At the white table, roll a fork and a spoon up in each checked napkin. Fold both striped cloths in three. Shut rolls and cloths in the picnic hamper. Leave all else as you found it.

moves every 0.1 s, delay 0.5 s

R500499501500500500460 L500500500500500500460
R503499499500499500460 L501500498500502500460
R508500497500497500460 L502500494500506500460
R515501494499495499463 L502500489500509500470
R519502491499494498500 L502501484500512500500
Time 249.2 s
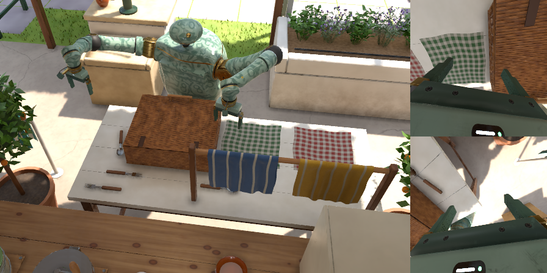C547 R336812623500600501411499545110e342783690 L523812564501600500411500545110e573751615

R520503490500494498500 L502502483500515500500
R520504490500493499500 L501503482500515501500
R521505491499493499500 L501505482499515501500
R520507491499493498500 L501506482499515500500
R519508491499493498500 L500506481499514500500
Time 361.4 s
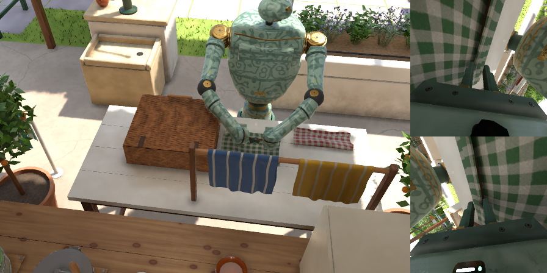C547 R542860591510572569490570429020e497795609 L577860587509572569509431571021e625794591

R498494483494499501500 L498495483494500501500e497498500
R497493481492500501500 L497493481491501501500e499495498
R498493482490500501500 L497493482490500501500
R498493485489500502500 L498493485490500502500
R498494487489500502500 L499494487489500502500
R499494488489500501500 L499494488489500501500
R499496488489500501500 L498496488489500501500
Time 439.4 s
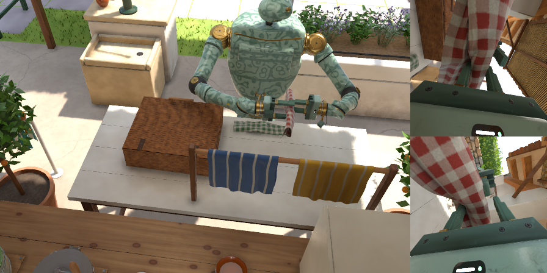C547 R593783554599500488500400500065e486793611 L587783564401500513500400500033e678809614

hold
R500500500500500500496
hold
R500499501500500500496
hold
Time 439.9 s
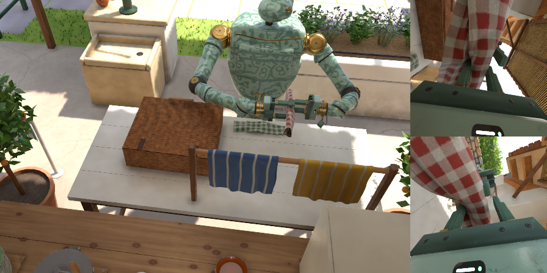C547 R593783555599500487500400500061e486793611 L587783564401500513500400500033e678809614

R500499501500500500496
hold
R500500501500500500496
hold
R500500500500500500496
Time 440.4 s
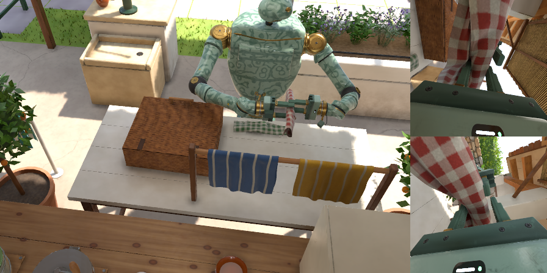C547 R593783554599500487500400500053e486793611 L587783564401500513500400500033e678809614

R500499500
R500499501500500500496
hold
R500499501500500500496
hold
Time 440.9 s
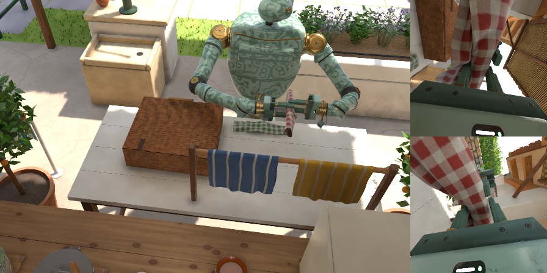C547 R593783555599500487500400500041e486793611 L587783564401500513500400500033e678809614

R500499500500500500496 L500499500500500501500
hold
hold
R500500501 L500500501
hold
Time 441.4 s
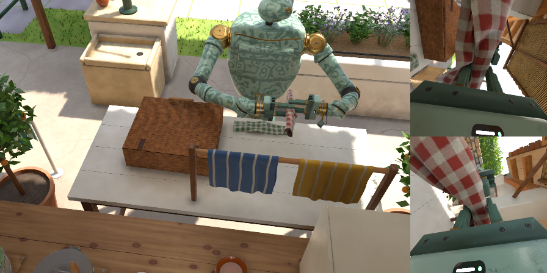C547 R593783555599500487500400500035e486792611 L587783564401500513500400500032e678809614

hold
hold
hold
hold
hold
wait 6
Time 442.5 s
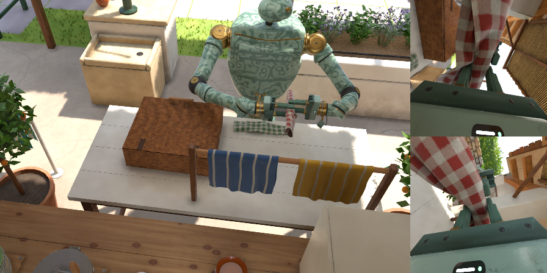C547 R593784554599500487500400500035e486793611 L587783564401500513500400500032e678809614

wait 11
L500499501500500500528
hold
R500499501500500500496
hold
R500499501499500500496
hold
R500500500500500500496
hold
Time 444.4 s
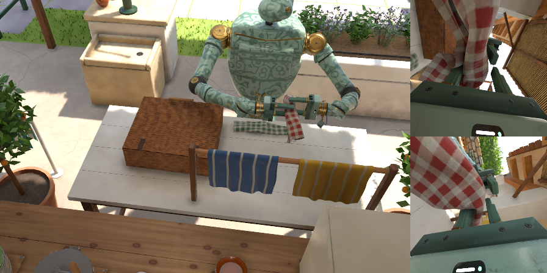C547 R593783554599500487500400500031e486793611 L587783564401500513500400500060e678809614

R500499501500500500496
hold
R500499501500500500496
hold
R500499501500500500497
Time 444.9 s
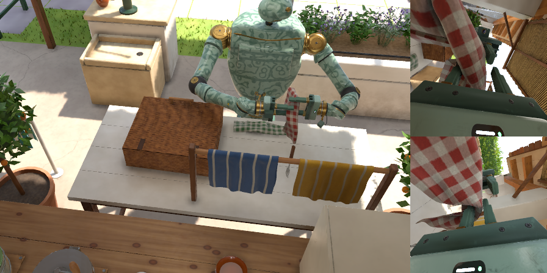C547 R593783554599500487500400500019e486793611 L587783564401500513500400500060e678809614

L504499500
R500500500500500500497 L511499499e500504503
R500500500 L519500498e501505505
R500500501500500500497 L525500497e502505506
R500499501 L527500498498500498500e504501505
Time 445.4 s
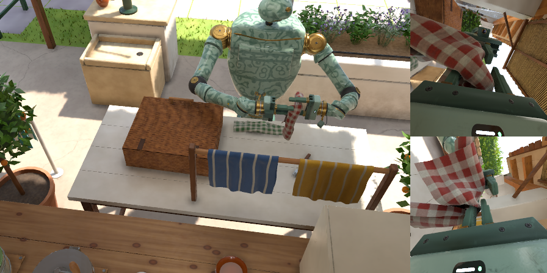C547 R593783555599500487500400500008e486792611 L587783564401500513500400500060e678809614

L524501498496501495500
R500499501500500500506 L521502498494501493500
L518503500493501492500
L515503500492501491500
L514504501492502491500
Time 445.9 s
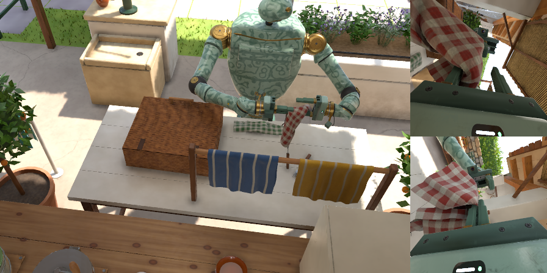C547 R593783555599500487500400500002e486792611 L597783563401500513500400500060e679811617

L513505502492502491500
L511505502492501491500
L508505502492501491500
L506504503492501491500
L504504503494501493500
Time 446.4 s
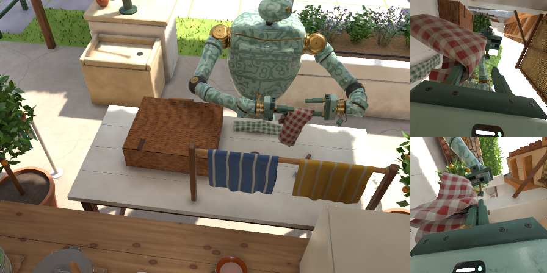C547 R593783555599500487500400500002e486792611 L607785562402516514486402513060e684805617

L503503502496501495500
L501501501497501497500
L500500501
hold
hold
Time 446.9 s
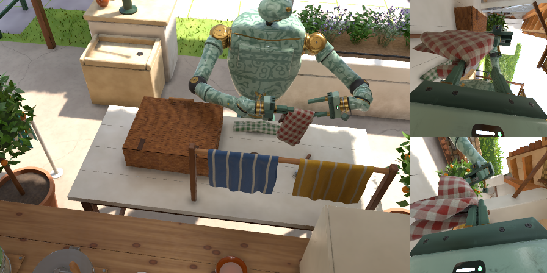C547 R593783555599500487500400500002e486792611 L612787563407534512471408527060e687800617

hold
hold
hold
hold
hold
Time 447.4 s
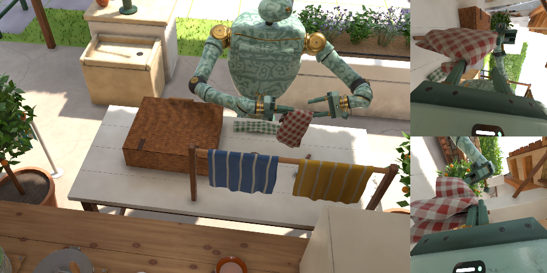C547 R593783555599500487500400500002e486792611 L613788564408538512468411531060e688799617

hold
hold
hold
hold
hold
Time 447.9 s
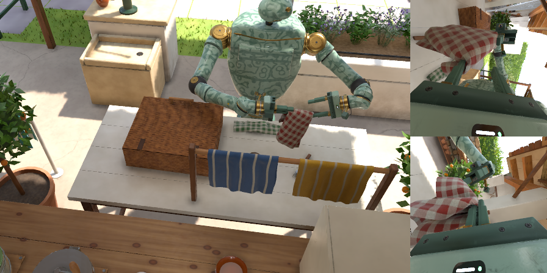C547 R593783555599500487500400500002e486792611 L613788564408537512468411531060e688799617

hold
hold
hold
hold
hold
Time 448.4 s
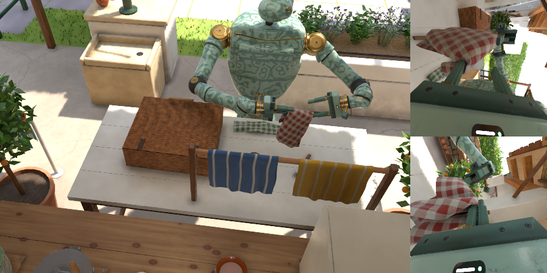C547 R593783555599500487500400500002e486792611 L613788564408537512468411531060e688799617

hold
hold
hold
hold
R499499501501500503500 L502501501500500499500
R499498501503501506500 L505502501499499498500
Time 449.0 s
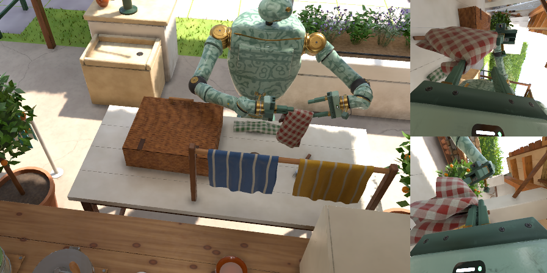C547 R593783555599500487500400500002e486792611 L613788564408537512468411531060e688799617

R498498501505501508500 L507504501498499497500
R498498502506501510500 L509505501497500496500
R498497502506501512500 L510505500497500496500
R497497502506502512500 L509505500497499496500
R497497502507502512500 L509506501497499495500
R498497503507501512500 L509506501497499495500
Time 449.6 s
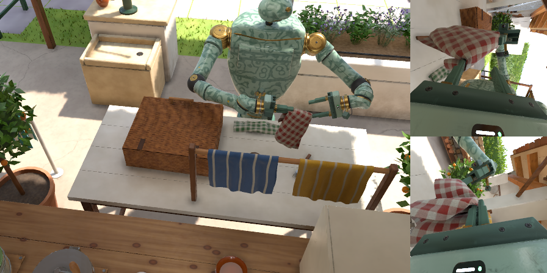C547 R593783555599506487506400497002e485789611 L614789564409539511466411531060e689799618

R499498503507501511500 L509506501497499496500
R499498502506502511500 L509506501497499496500
R498498502506502512500 L509506501497499496500
R497497502507501512500 L508506501497500496500
R498498503507501512500 L508506500498500496500
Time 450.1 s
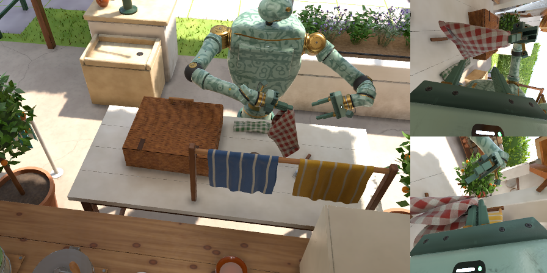C547 R591782555595526485524404486002e482771609 L619792564412546508459416535060e692797620

R499498503506502511500 L508505500498499496500
R499498503506504510500 L508505500497499496500
R499497503507506509500 L508505501497499497500
R499497502508507508500 L507506501498499497500
R500497502507508508500 L507506501498500497500
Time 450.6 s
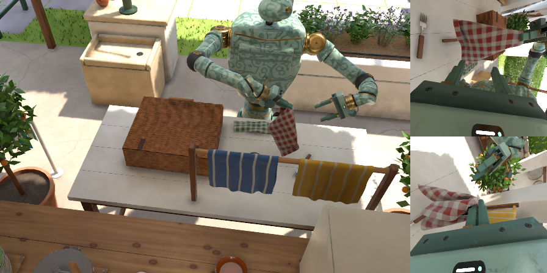C547 R590780556587547488543414473002e486755609 L624796564416553504452421539060e694796623

R500498503507508508500 L507506500497500498500
R500498504507508508500 L507506500497499498500e501504505
R500497504507508508500 L507506501498499497500
R501497504507508508500 L507506501498500497500
R501498504507508507500 L507506500497500498500
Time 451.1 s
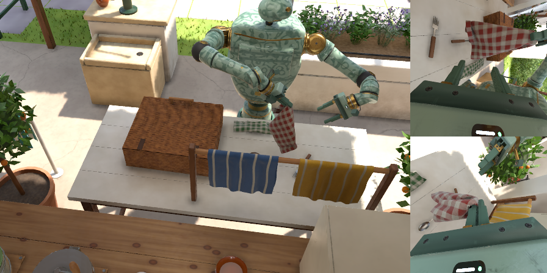C547 R589779557575565487554429456002e491742610 L629799564420559500446427542060e696795626

R501498504507507507500 L507506500497499498500
R501497504508507508500 L506506500498499498500
R501497505508508508500 L506506501498499497500
R502498505507508508500 L506506501498500497500
R502497505507508508500 L506506501497500498500
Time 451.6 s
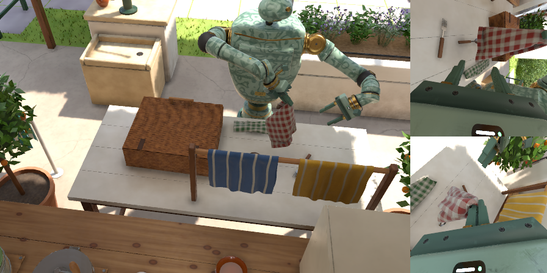C547 R590777558563577486555443439002e499732613 L633803564422563497443432545060e698796628

R502498505507508508500 L506507500497499498500
R503498506507508508500 L506507500498499497500
R503498506507507507500 L506506500498499497500
R503498505506507506500 L505505500498500498500
R502499504505505505500 L503504500498500499500
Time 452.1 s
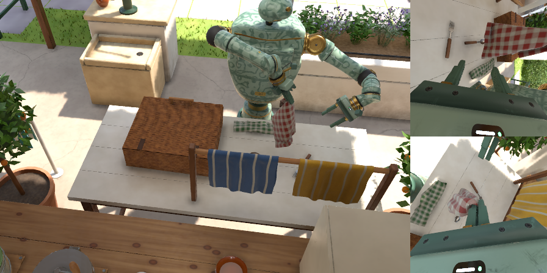C547 R591776561549586489552461424002e508726615 L636806564425566493439436548060e699796631

R501499503503503504500 L502503500499500499500
hold
hold
hold
hold
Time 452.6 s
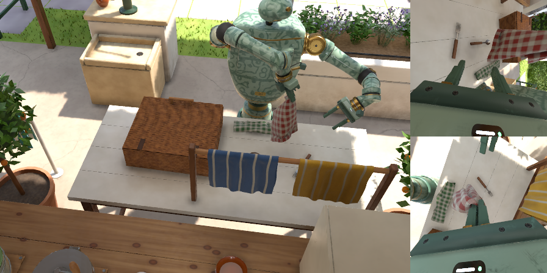C547 R592775563536593494544477413002e519723617 L639810564428569489436441550060e700796634

hold
hold
hold
hold
hold
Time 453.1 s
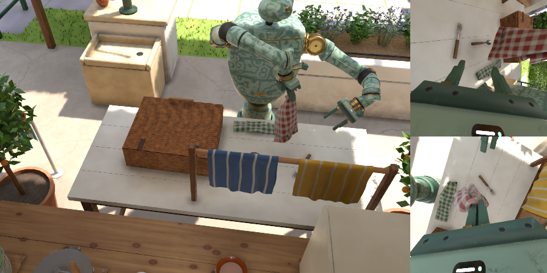C547 R592775564534594495543480412002e521723617 L640811563428569489436442550060e700797635

hold
hold
hold
hold
hold
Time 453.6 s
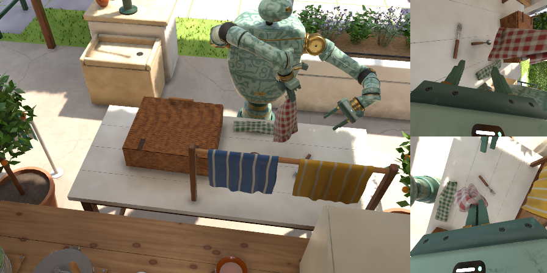C547 R592775564534594495543480412002e521723617 L640811563428569489436442550060e700797635

hold
hold
hold
R499498501501502500500 L498499501502498501495
R498497502501503500500 L497499501505496502500
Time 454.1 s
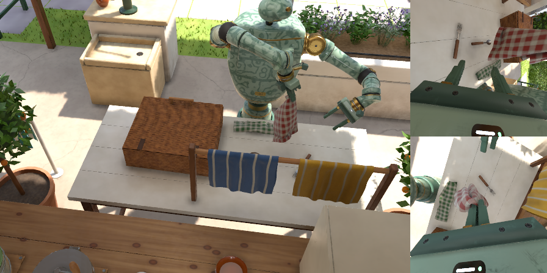C547 R592775564534594495543480412002e521723617 L640811563428569489436442550060e700797635

R496496502502504500500 L496499501508495502500
R495496503502506500500 L495499501510494503495
R496496503502506501500 L494499501511493503500
R496496503502505501500 L494499501510493503500
R496496502502506500500 L495499501510493504500
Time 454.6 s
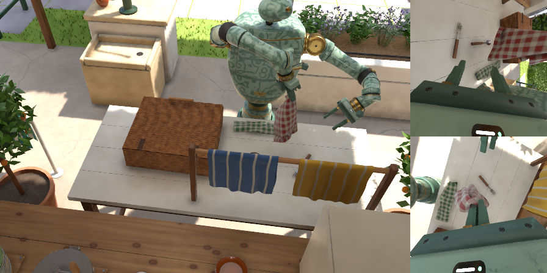C547 R592775564534594495542481411002e521723617 L639811564428568489436440547055e700796635

R496496502502506500500 L495499501511493504500
R496496503502506501500 L494499501511493503500
R496496503502506501500 L494499501510493503500
R496496503502505501500 L494498501510493504500
R496496503503505500500 L494499501510493504500
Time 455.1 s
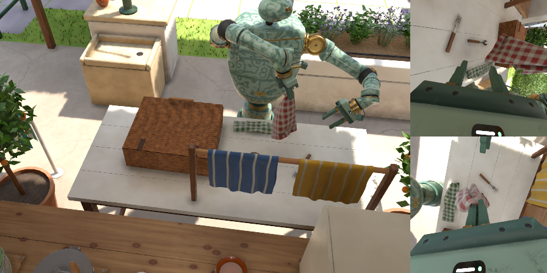C547 R590773565533594495533484407002e520720619 L636810564425566493435429527050e700795633

R496497503503506500500 L494499501510493503500
R495497503502506500500 L493499501511494503500
R495496503502506501500 L493498501511494504500
R496496503502506501500 L494499501510493504500
R497497503502506501500 L494499501510493503500
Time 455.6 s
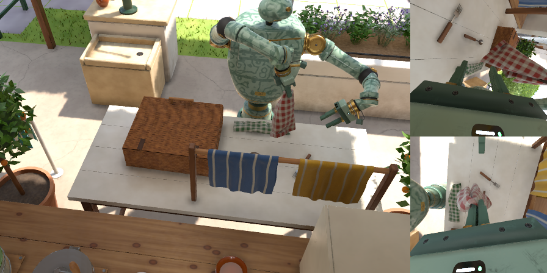C547 R588771566531595495522488403002e519718620 L633810564422562495438422503050e700794633

R496497503502506500500 L493499501511493503500e499503499
R496497502502505500500 L493498501511493504500e499504500
R496496502502505501500 L493499501510493504500
R496496503502506501500 L494499501510494503500
R497497504502506500500 L494499502511494502500
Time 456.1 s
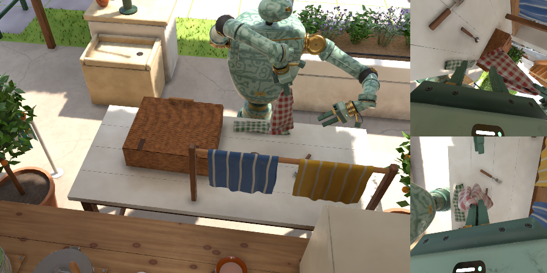C547 R586769567530595496511492401002e518717622 L630810564418558497444420479050e700794632

R496497503502506500500 L493499502512494501500
R495497502502506501500 L493499502512495501500
R496497502502506501500 L493500502512496501500
R497497503502506500500 L493500502512496501500
R496497503502506500500 L493500502512495501500
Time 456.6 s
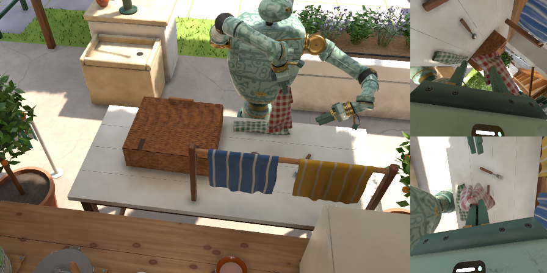C547 R584768569529596496500496400002e517715623 L626809565415553498453423456050e700795632

R495497503501506501500 L493500502512495501500
R496497503501506501500 L493500502512495500500
R497498502502506500500 L493500502512495500500
R496498502502506500500 L492500502512496501500
R496497503502507501500 L492500502512496501500
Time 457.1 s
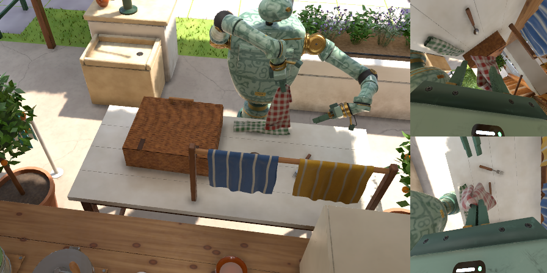C547 R582766570528596496488500401002e516713625 L622809565414552502459435435050e699794630

R496497503502507501500 L492500502512495501500
R497498503502506501500 L493500502512495501500
R496498503502506500500 L493501502512495501500
R496497503502506500500 L492501501512495501500
R496497503502506501500 L491500502512496500500
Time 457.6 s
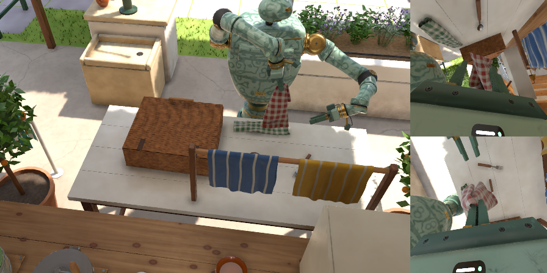C547 R579765571527596496477503403002e515712626 L618810566414550506467452419050e698794627

R496498503502506501500 L492500502512496500500
R497498502502506500500 L492501502512495501500
R496498502501506500500 L492501502512495501500
R496498503501506501500e496499501 L492501502511496501500
R497498503502505501500e495501499 L493500501510496501500
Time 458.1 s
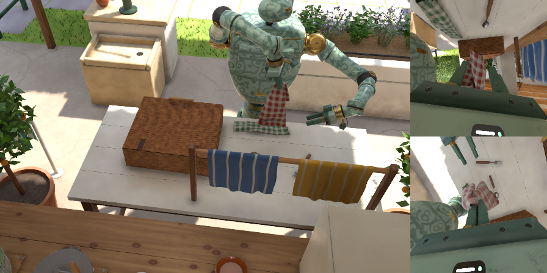C547 R577764572526597496465506406002e514710628 L614810567412547509475472407050e697794626

R498498502502504500500 L495500501508497500500
R499499501501503500500 L496500501505498500500
hold
L499499501501499500500
hold
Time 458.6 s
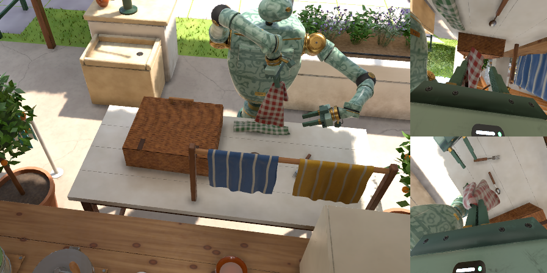C547 R575763573524597496455508411002e513709629 L610811568411543512484493402050e695794624

hold
hold
hold
hold
hold
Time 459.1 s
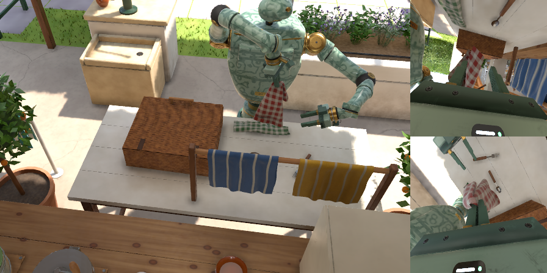C547 R575763573524597497452509413002e513709629 L608811568410543512487501401050e695794623

hold
R499499501500503500500 L499500501500499500500
R499499501500505500500 L497501501500497501500
R500499500500507500500 L495502502499495501500
R500500500500510500500 L494503502499493500500
R500500501500511500500 L494503502500492500500
R500500501500510500500 L494503502500493501500
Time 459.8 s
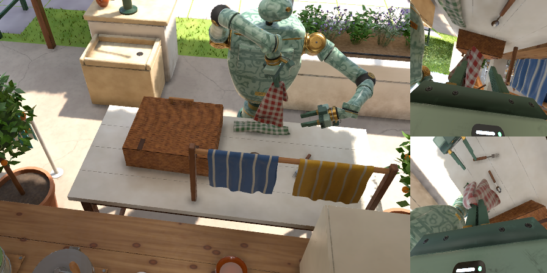C547 R575763573524597497451509413002e513709629 L608811568410543512487500401050e695794623

R500500501500510500500 L494502502500493501500
R500499500500510500500 L494502502500493501500
R500499500500511501500 L494503502500493501500
R500500500500511501500 L494503502500492501500
R500500500500510500500 L494503502500492501500
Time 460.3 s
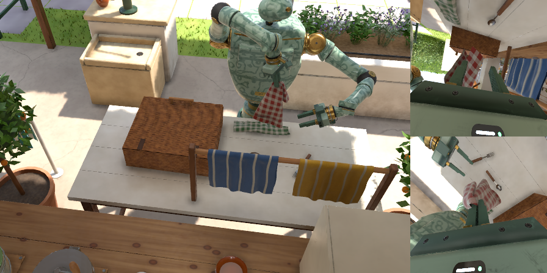C547 R575763573524597493439509421002e513707631 L606812569409542502497500400050e697795627

R499499501500510500500 L494502502500493501500
R499500501500510500500 L494502502500493500500
R500500500500510500500 L495503502500493500500
R500500501500510500500 L495503502499493501500
R500500501500510500500e512493512 L494503502499493501500
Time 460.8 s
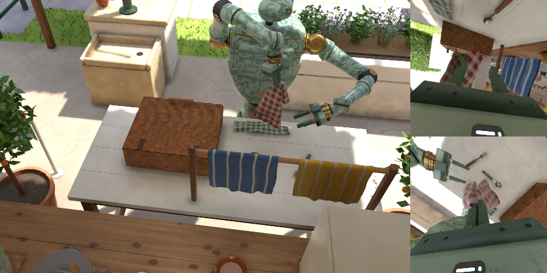C547 R575763573521597488423509436002e515705634 L602814570409540488513500401050e699794631

R500500501500510500500 L494502502500493501500
R499499501500510500500 L496501502500493501500
R499499500500507500500 L497501502500495501500
R500499500500505500500 L497500502
L498501501500499500500
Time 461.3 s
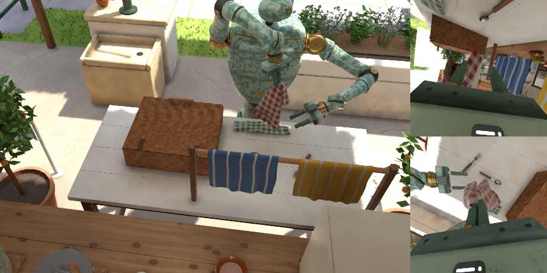C547 R575763573519597485413510452002e517703636 L599816570411539476526499403050e701793633

hold
R499500500
hold
hold
hold
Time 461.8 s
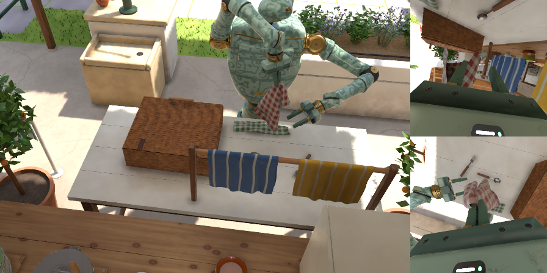C547 R575762573517597482407509465002e525700643 L597816571413537468534500406050e702792634

hold
hold
hold
hold
hold
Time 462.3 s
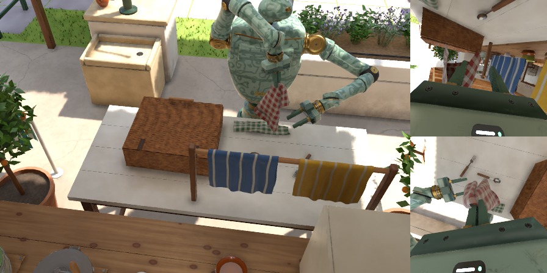C547 R575763573517597482407509465002e525700643 L597817571413537468534500406050e702792634

hold
hold
hold
L495502499
L489505497
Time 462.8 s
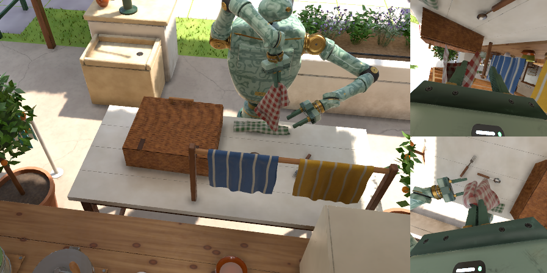C547 R575763573517597482407509465002e525700643 L597817571413537468534500406050e702792634

L483508494
L479510493
L477510493e482522487
L478511494
L479511494
L480509494
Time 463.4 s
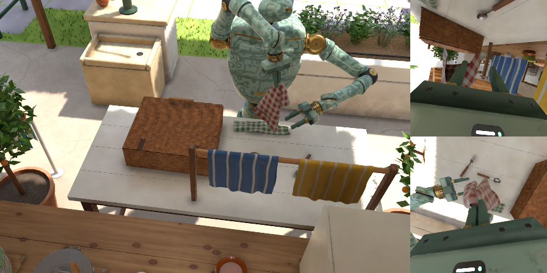C547 R575763573517597482407509465002e525700643 L594818570413537468534499406050e700794632

L485506495
L491504497
L496502499
hold
L500500501
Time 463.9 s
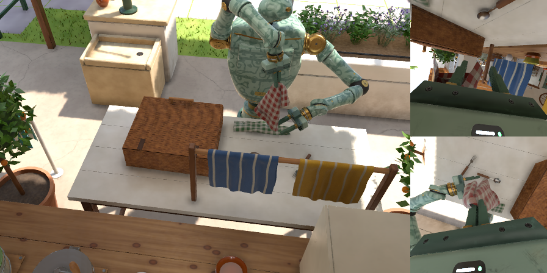C547 R575763573517597482407509465002e525700643 L581824566413537468534500406050e690805625

hold
L500500501500500500495
hold
L500499500500500500495
hold
L500500500500500500495
